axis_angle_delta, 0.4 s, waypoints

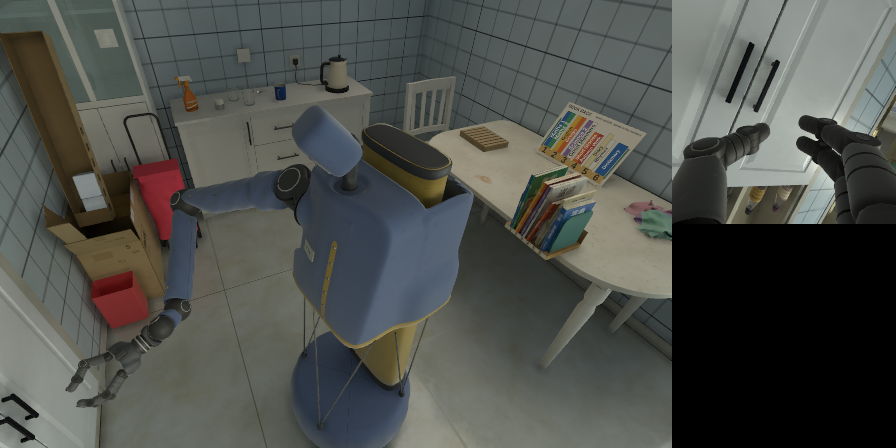R 855 -199 700, 96 25 -14, -28 89 -37, 35, tips 0 -30 176, 15 28 178, -15 28 178. Base. Camera 528 607 1754, -44 -63 -64, -82 57 1

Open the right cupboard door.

position: 3.6 -2.5 -0.9; rotation: 0.59 0.23 -0.78 25.6; gripper: 3.6; thumb: 0.0 0.0 0.0; index: 0.0 0.0 0.0; middle: 0.0 0.0 0.0
base: 0.0 0.0 0.0
